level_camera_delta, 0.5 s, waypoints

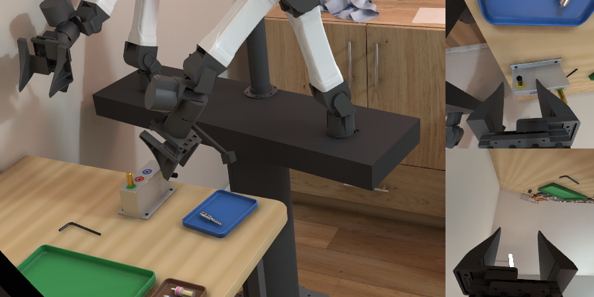R -514 670 1587, -31 19 -93, 95 17 -28, 75. L -197 819 1414, -52 82 22, -46 -5 -89, 64. Camera 888, -5 48 87, 99 11 0

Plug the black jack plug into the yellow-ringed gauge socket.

R500500500 L547443476500499502511
